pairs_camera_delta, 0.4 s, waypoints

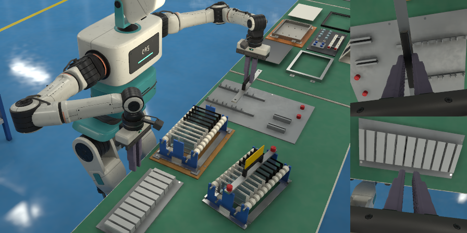R -132 159 1361, -3 80 59, -50 50 -70, 15. L 317 -163 1784, -2 80 60, -86 -32 39, 14. Base. Camera 1116, 3 -80 -60

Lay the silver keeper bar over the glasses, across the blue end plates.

R: position x=+0 y=+0 z=+0 rotation rx=+0.0 ry=+0.1 rz=-0.1 | L: position x=-106 y=+53 z=-80 rotation rx=-0.2 ry=-0.2 rz=+0.4 grip=-14 | base forward=+0 left=+0 turn_left=+0.0
